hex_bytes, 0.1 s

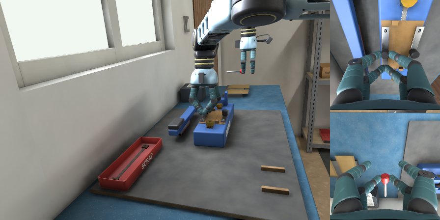R 339 172 1012, 0 100 0, -35 0 -94, 57, tips 19 -37 131, 19 37 131, -19 16 131, -19 -16 131. L 104 245 735, -6 99 -10, 93 3 -35, 11, tips 19 14 130, 19 -14 131, -19 -5 130, -19 5 130. Base. Camera 336, -3 30 95, 99 10 0

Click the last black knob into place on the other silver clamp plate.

8008008008008008007BA8008008008008008008008008008008008008007FC816800800800FFF80080080080080D800800800800800800800800800800
